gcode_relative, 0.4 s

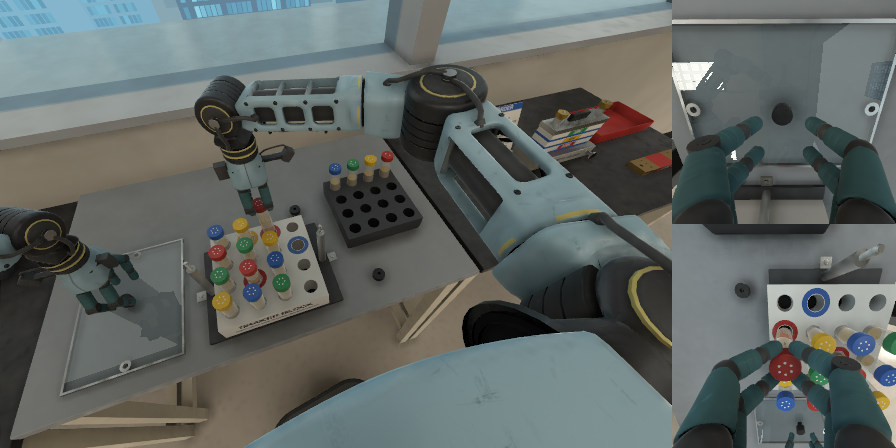R 531 -56 170, 0 0 -100, -99 13 0, 5, tips 19 -9 129, 19 13 130, -19 14 130, -19 -12 130. L 523 271 68, 0 0 -100, 99 -15 0, 43, tips 19 29 131, 19 -30 131, -19 -30 131, -19 30 131. Base. Camera 120 -32 610, 53 -27 -81, -45 -89 0

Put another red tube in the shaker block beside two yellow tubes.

T1 G91 G1 X0.6 Y-1.1 Z-38.3 A0.0 B0.0 C0.0 S0.0
T1 M100 (thumb) -0.6 2.7 -0.9
T1 M100 (index) 0.0 -3.5 -2.6
T1 M100 (middle) 0.0 -3.6 -1.8
T1 M100 (ring) 0.0 2.7 -1.8
T2 G91 G1 X0.0 Y0.0 Z0.0 A0.0 B0.0 C0.0 S43.5
